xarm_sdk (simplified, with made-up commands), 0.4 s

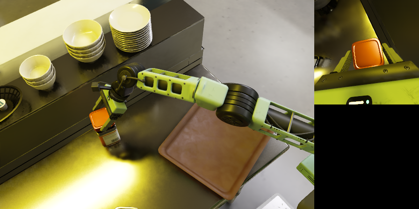R 838 417 1024, 13 64 -75, 98 -19 0, 83. Camera 258 512 1918, 47 -27 -84, -57 -82 -5
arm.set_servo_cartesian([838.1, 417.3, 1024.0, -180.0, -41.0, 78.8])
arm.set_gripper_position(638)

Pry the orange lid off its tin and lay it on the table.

arm.set_servo_cartesian([822.7, 420.6, 1025.8, -180.0, -41.1, 78.8])
arm.set_gripper_position(561)
